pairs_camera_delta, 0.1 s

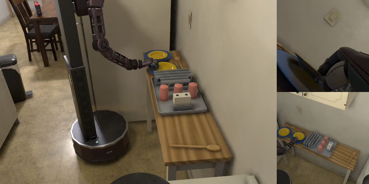R 135 -185 1815, 80 47 36, 59 -70 -40, 0, tips 14 30 103, 17 42 105, 4 42 103, -10 41 102, -23 41 92. Base. Camera 871, -4 -84 -54

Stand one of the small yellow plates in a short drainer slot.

position x=+0 y=-27 z=-18 rotation rx=+2.6 ry=+4.7 rz=-5.1 thumb thumb_x=+2 thumb_y=+26 thumb_z=-13 index index_x=-2 index_y=-17 index_z=-9 middle middle_x=+0 middle_y=-5 middle_z=-3 ring ring_x=+2 ring_y=-6 ring_z=-3 little little_x=+0 little_y=+1 little_z=+0
